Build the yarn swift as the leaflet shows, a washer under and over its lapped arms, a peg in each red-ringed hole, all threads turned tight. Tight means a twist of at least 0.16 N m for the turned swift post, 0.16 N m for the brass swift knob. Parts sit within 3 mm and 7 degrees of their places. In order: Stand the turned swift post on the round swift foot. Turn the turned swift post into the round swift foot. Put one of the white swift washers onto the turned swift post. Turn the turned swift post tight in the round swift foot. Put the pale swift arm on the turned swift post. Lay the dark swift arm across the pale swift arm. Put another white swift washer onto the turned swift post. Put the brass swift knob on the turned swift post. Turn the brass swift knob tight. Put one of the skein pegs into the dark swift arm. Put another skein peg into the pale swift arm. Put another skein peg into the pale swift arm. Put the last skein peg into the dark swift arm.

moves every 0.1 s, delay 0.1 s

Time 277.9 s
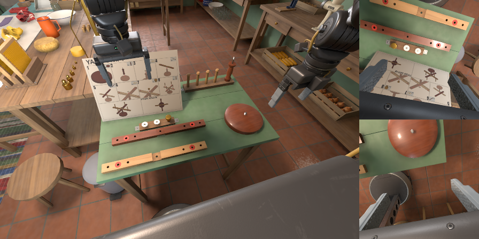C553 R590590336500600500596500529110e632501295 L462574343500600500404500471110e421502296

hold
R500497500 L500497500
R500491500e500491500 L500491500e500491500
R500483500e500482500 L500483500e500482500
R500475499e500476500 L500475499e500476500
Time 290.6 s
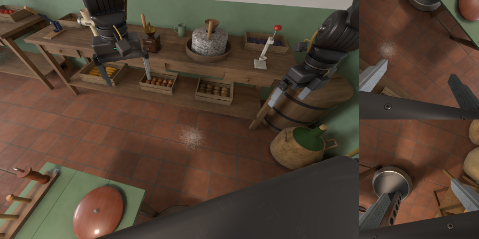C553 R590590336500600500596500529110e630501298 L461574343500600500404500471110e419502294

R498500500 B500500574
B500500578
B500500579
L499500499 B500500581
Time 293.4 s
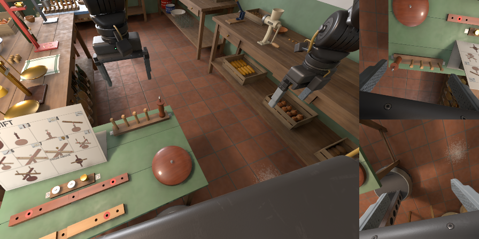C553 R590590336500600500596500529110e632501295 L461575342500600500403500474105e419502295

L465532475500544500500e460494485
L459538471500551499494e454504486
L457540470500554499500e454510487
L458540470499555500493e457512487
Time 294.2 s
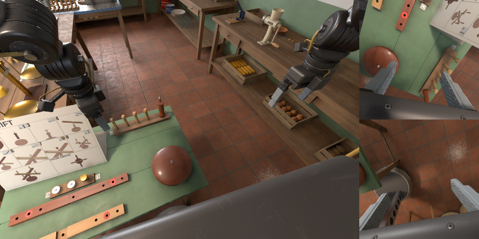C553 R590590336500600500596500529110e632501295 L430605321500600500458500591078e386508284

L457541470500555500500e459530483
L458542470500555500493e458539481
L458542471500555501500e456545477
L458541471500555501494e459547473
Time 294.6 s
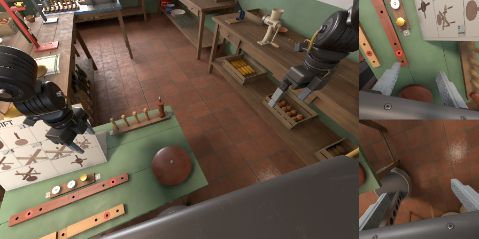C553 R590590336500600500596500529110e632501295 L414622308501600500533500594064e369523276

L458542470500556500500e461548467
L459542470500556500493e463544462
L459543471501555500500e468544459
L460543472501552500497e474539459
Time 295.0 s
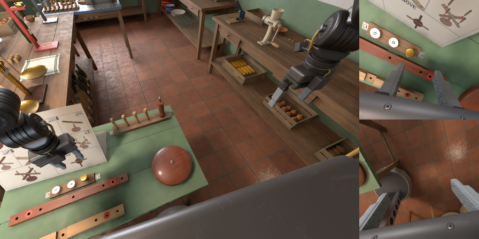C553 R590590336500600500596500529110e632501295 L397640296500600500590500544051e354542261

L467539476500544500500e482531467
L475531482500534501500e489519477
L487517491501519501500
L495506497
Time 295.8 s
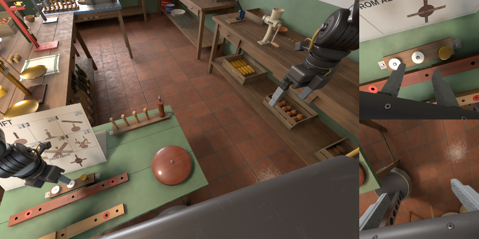C553 R590589336500600500596500529110e632501294 L384654287500600500599500487048e349550251

R500500500500500501500
R501501500500500502500
R502502501500499504500e508505496
R503503502500498506500e510508494
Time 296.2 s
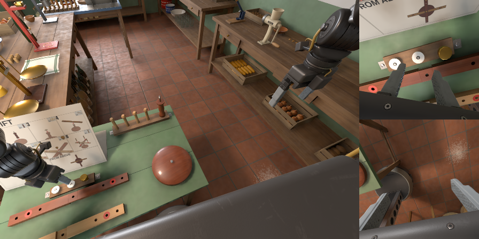C553 R590590336498600500596502529110e634502294 L384654287500600500599500487048e349550251

R503504503500498509500
R502506503500498511500e516518489 L500500500
R502507504500497512500e516519488
R502509505501496514500e517523488
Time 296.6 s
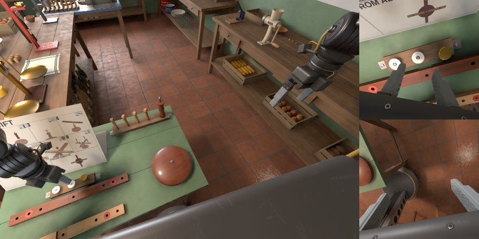C553 R591592337485599499594514532110e640510290 L384655287500600500599500487048e349550251

R500510507502494516500e519530488
R498512509503493517500e519535490
R495514510504492519500e517540492
R491516512506491520500e515543494
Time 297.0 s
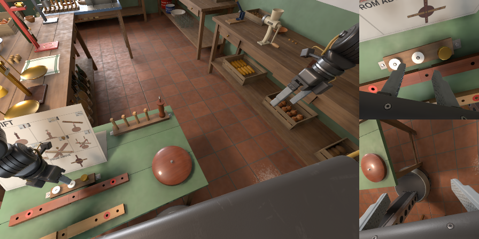C553 R591597340463593500585534540110e647523286 L384655287500600500599500487048e349550251

R486517514508489521500e513548497
R482519517510488522500e509552502
R476520519512486523500e503555508
R469520522514485523500e499555514
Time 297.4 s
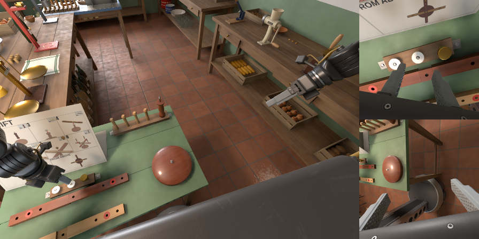C553 R585604346436577501564552557110e651544286 L384654287500600500599500487048e349550251

R462520524516484523500e492552520
R456518525519483523500e486551525
R449514526521482522500e479547532
R442513525522481520500e471543539
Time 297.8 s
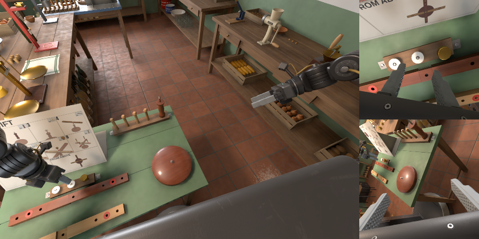C553 R569611356415552498529551581110e645565297 L384654287500600500599500487048e349550251

R435510524523481518500e465534545
R429508520523480516500e459525547
R425505514521479514500e452518550
R424503507518479511500e447510552
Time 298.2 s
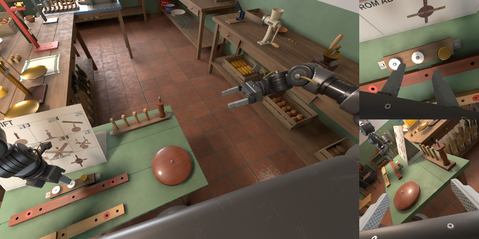C553 R542615364406531485493526596110e628576316 L384654287500600500599500487048e349550251

R423502500515479507500e443499551
R424502494513478502500e438488549
R427503492514478498500e434480545
R430505492518478495500e430474540
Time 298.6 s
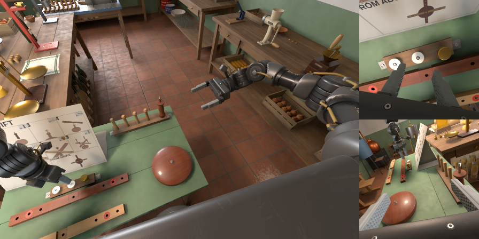C553 R511616364412529462462504592110e603573336 L384655287500600500599500487048e349551251

R436506494522479494500e430469534
R441507496525480493500e431464526
R448507498527480492500e431464519
R454507501528480491500e431463512
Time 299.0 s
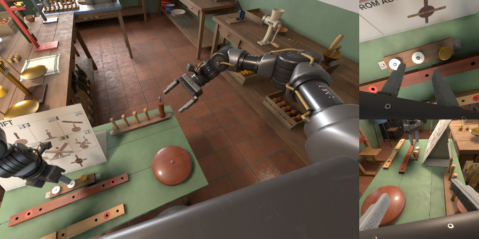C553 R486619361428549450436482575110e574560347 L384654287500600500599500487048e349550251

R462507504527481491500
R469507508527482490500
R477505511526482489500
R484503514525483488500
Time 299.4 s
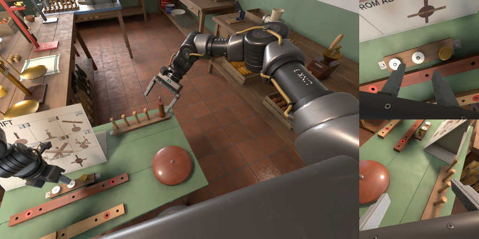C553 R471622363449574457416468544110e549546347 L384654287500600500599500487048e349550251

R490500517523485487500
R496496520521487486500
R501493523519490485500
R506490524517493485500
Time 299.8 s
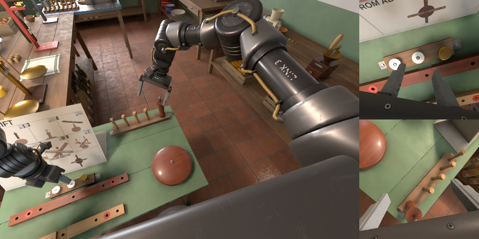C553 R467621371471592475405475516110e530535342 L384654287500600500599500487048e349550251

R509488522514496487500
R512487520511498488500e476484486
R513488518508500490500
R512488515507502491500
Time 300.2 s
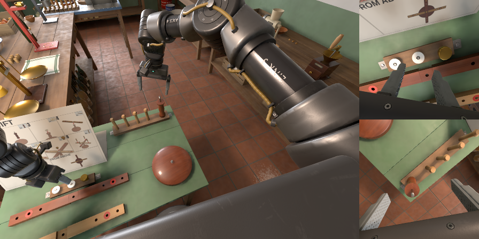C553 R471617380490599492401490507110e520529336 L384654287500600500599500487048e349550251

R510490512505502493500
R508490509504502494500
R506492507503501496500
R503495504502501498500
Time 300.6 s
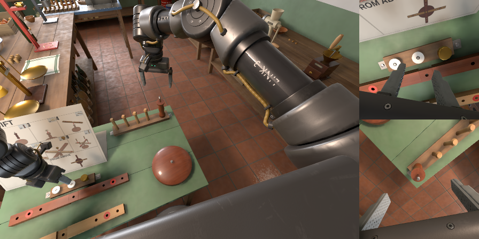C553 R475612384499600499400499509110e516527333 L384655287500600500599500487048e349550251

R502499502
hold
hold
hold
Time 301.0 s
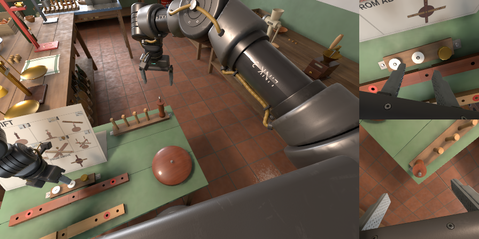C553 R475612385500600500400500510110e516527333 L384655287500600500599500487048e349550251

R514507498500500500491
R526517497500500500468e526500514
R521530498e520519515
R505539500500499500465e501538509
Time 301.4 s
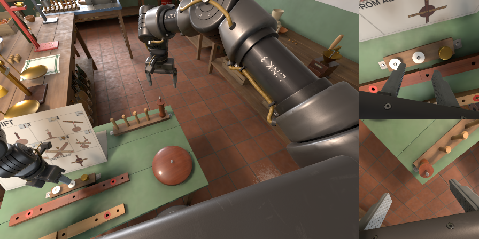C553 R482618385500600500400500510090e523529338 L384654287500600500599500487048e349550251

R487536501500499499500e479543498
R476526501e466539488
R480512500e473524488
R491503499
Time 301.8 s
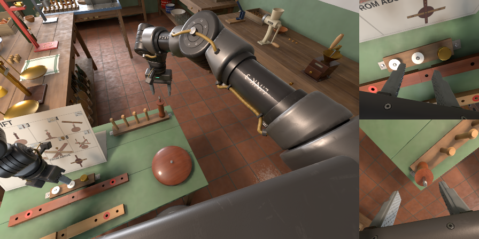C553 R476629385501600499400501509069e514544335 L384655287500600500599500487048e350550251

hold
hold
hold
hold
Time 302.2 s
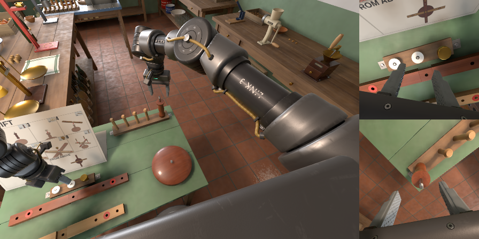C553 R475629385500600500400500509069e512544335 L384654287500600500599500487048e349550251

hold
R498500499
hold
R500500500
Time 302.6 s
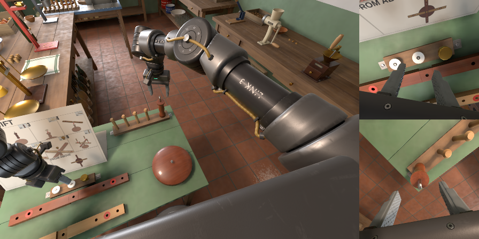C553 R475629385501600500400501509069e513544334 L384654287500600500599500487048e349550251

hold
hold
hold
R500506499
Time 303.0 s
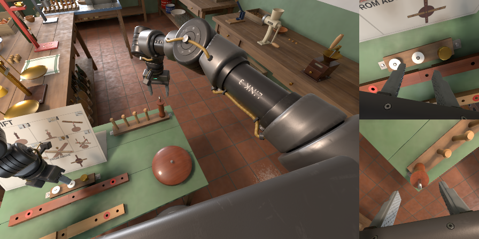C553 R475629385501600500400501509069e513544334 L384654287500600500599500487048e349550251

R500513499
R499518500
R499518501501501500500
R499518500
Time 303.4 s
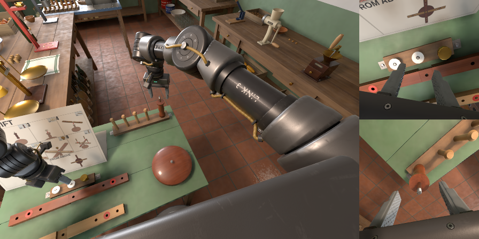C553 R474635385501600500400501509069e511549334 L384654287500600500599500487048e349550251

R500516499
R500517499
R500517500
R500517500
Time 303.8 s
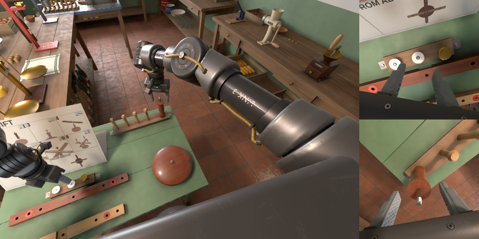C553 R474642384500600500400500510069e510555333 L384654287500600500599500487048e349550251

R500516500
R500510500
hold
hold
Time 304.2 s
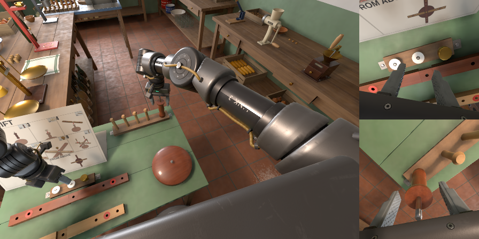C553 R474647384501600500400500510069e510559332 L384654287500600500599500487048e349550251

R500500500500500501460
hold
R501500501500500500500
hold
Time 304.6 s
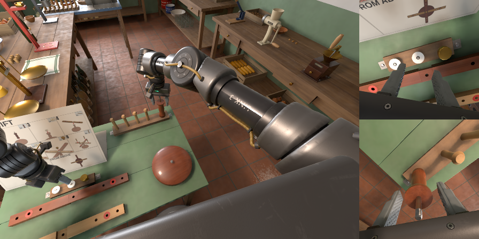C553 R474647385500600500400500510048e510558333 L384654287500600500599500487048e349550251

hold
R500500499
R500498499
R500488500
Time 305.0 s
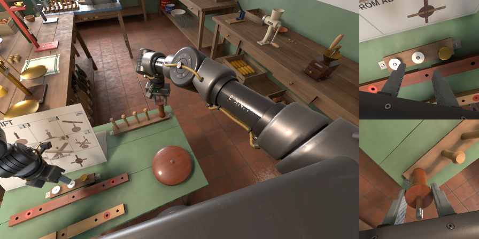C553 R474647384500600500400500510042e510558333 L384654287500600500599500487048e349550251

R500476501
R500468500
R501470499
R501480499
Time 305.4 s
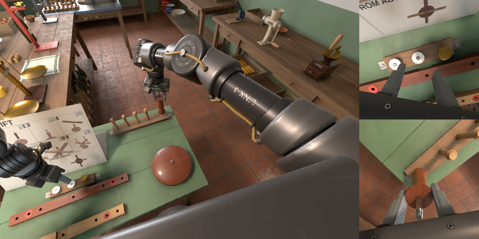C553 R474636385500600501400500510042e512549334 L384654287500600500599500487048e349550251

hold
hold
R500500500
hold
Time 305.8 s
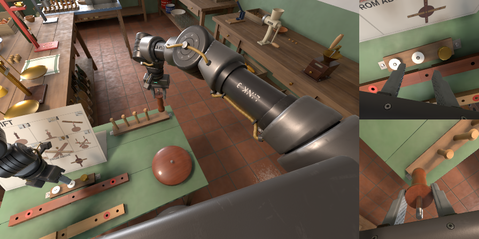C553 R474634385500600500400500510042e512548334 L384654287500600500599500487048e349550251

hold
hold
R502499500
hold
hold
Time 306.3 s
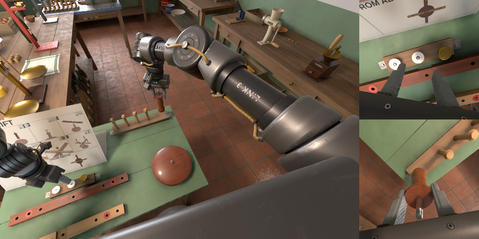C553 R475634385500600500400500510042e513548335 L384654287500600500599500487048e349550251

hold
R504500488500482500500
R507499477500464500500e531482516
R508496470500452500500e535479516
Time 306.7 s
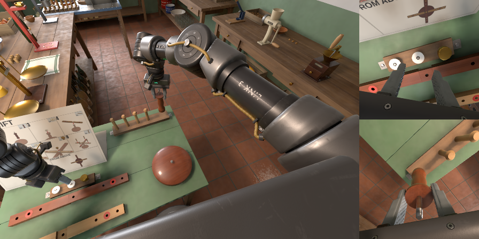C553 R476634382500600501400500494042e519543338 L384655287500600500599500487048e350550251

R509496467499447500500e531476511
R509497465499446500500
R510497464499445500500e522478505
R509497465499445500500e520483504
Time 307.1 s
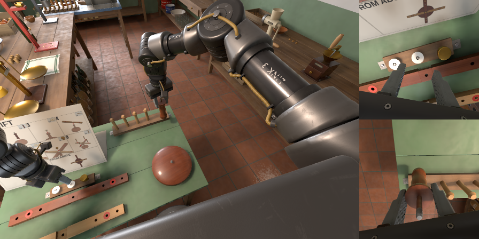C553 R479633369500600501430500429042e529534341 L384654287500600500599500487048e349550251

R509497465499445500500
R510498466500445500500e511484500
R510498465500445500500e510487500
R510498465499445500500e507488499
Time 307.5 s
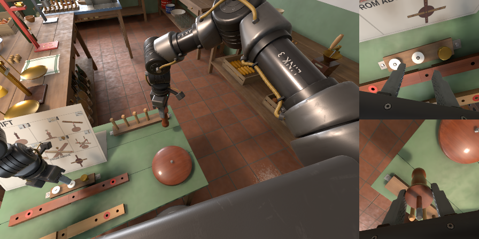C553 R483632355499600501500501400042e535528342 L384654287500600500599500487048e349550251

R509498465499445499500e503486497
R510499466500445499500e504492499
R510499465500445500500e503494499
R510499465499445500500
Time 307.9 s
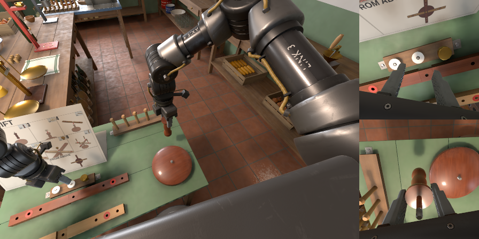C553 R487632341500600500570500429042e537524341 L384654287500600500599500487048e349550251

R510499466499445500500
R510500466499445499500
R509502466500446499500
R508504470500453500500
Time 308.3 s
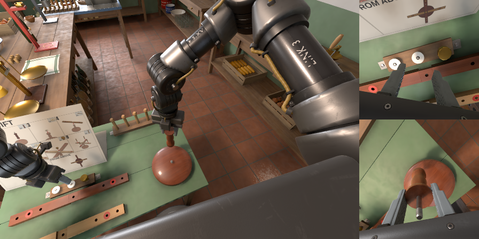C553 R491632327500600499600500498042e534520339 L384655287500600500599500487048e349550251

R507505476500462500500
R505504486500476500500
R502502493499489500500
R501501498499497499500
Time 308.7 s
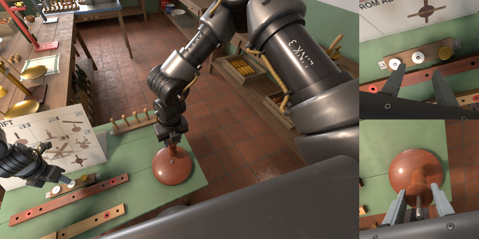C553 R494634319500600500590500544042e532520339 L384655287500600500599500487048e349550251

hold
hold
hold
R498501493501500501500
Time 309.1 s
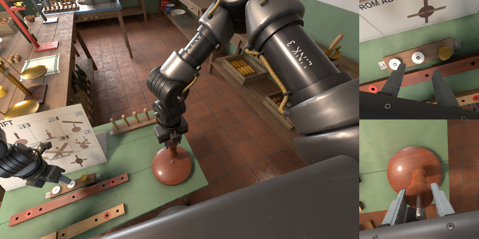C553 R494634318501600499590499545042e532520338 L384655287500600500599500487048e349550251

R496503487e488501496
R495505483e485502495
R495505484
R497505489
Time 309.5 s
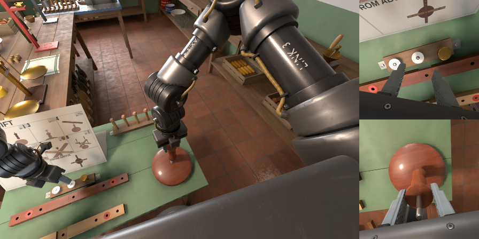C553 R492635313500600500590500545042e527521337 L384655287500600500599500487048e349550251

R499506496
R501507500
R501509500
R501509500
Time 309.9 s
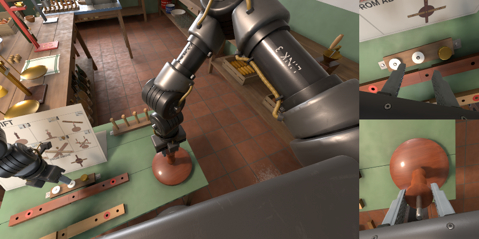C553 R492638311500600500589500545042e525524337 L384654287500600500599500487048e349550251

R500508500
R499505500
hold
hold
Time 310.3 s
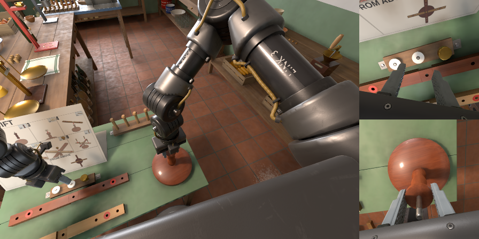C553 R492641312501600500590500545042e525526337 L384654287500600500599500487048e349550251

R500501499500524500500 L499515500
R500501499500549500500 L498527500e500521500
R500501499500562501500 L498523500
R500501499500563501500e505506504 L499508500501500500500
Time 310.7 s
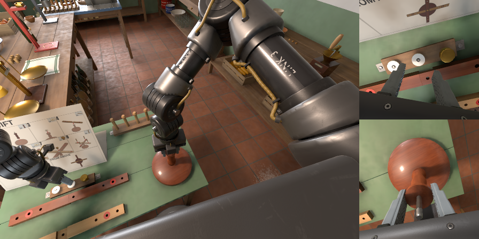C553 R492640311501600500600499504042e526528338 L383661287500600499599500487048e350556251

R500501500500564501500 L500500500
R500501500500564501500
R500501500500564501500e504507503
R500501500500564501500
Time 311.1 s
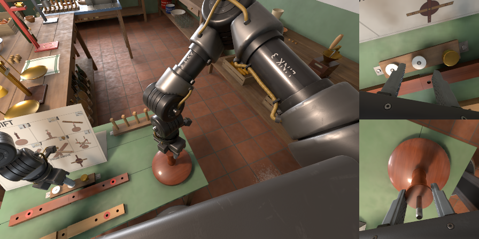C553 R492641312500600500566499425042e528530340 L383662287500600500599500487048e349556251

R500501500500564501500
R500501500500564501500
R500501500500564500500e504507503
R500501500500564500500
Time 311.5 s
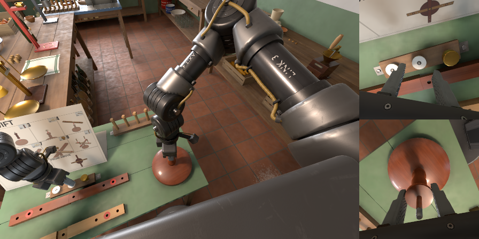C553 R492641312500600500484500401042e530533341 L383662287500600500599500487048e350556251

R500501500500564500500e501506501
R500501500500564500500
R500501500500564500500
R500501500500564500500e504507503
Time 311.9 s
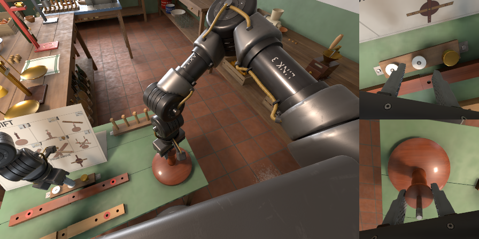C553 R492641312500600500413500450042e531536342 L383662287500600500599500487048e350556251

R500501500500564500500
R500501500500564500500
R501501500500564500500e503506502
R501501500500564500500
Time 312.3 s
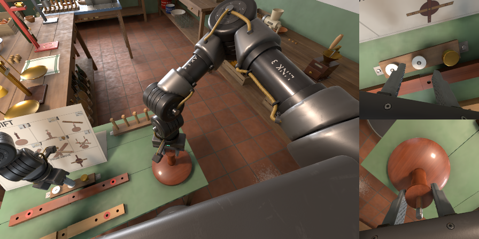C553 R492641312500600500407500536042e532538343 L383662287500600500599500487048e350556251

R501501500500564500500
R501501500500564500500e503506502
R501501500500564500500
R501501500500563500500
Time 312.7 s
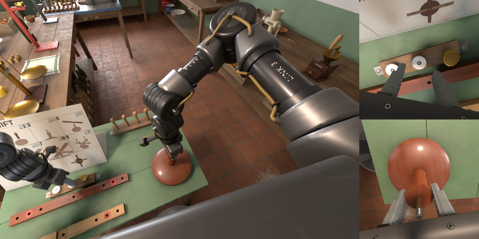C553 R492641312500600500469500595042e533541343 L383662287500600500599500487048e350556251

R500501500500564500500e503507502
R500501499500560500500
R500501499500539500500
R500501499500516500514
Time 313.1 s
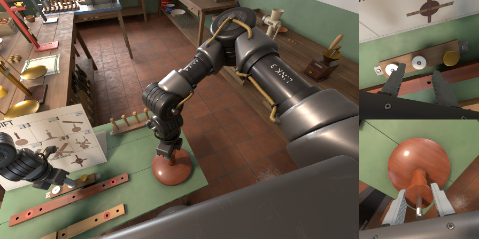C553 R492641312501600500549500587042e534543344 L383662287500600500599500487048e350556251

hold
hold
hold
R501500501500496500500
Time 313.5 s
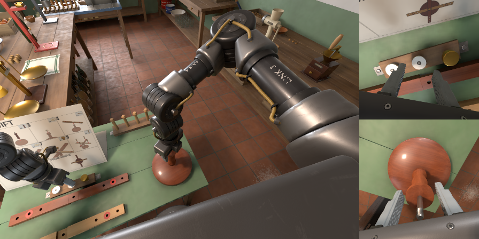C553 R492641311501600500555500583056e534544344 L383662287500600500599500487048e350556251

R501500501500475500500
R501500500500453500500e497494498
R500500499500440500500
R500499500500438500500
